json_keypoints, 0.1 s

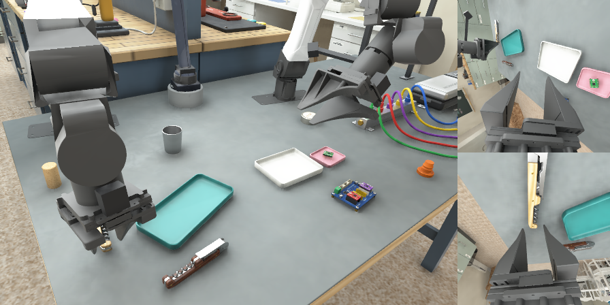R 486 -279 25, 21 7 -98, -29 96 0, 36. L 398 118 126, 9 -70 -71, -3 71 -70, 50. Camera 849 -274 383, -76 38 -53, 42 91 5
{"right": {"points": [460.6, -287.5, 141.6, 494.1, -306.2, 24.5, 477.6, -252.7, 24.6]}, "left": {"points": [387.6, 201.4, 211.2, 397.1, 142.4, 101.4, 399.3, 92.7, 150.6]}}

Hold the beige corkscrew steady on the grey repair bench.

{"right": {"points": [461.4, -286.8, 140.0, 495.0, -305.8, 23.0, 479.4, -251.8, 23.2]}}
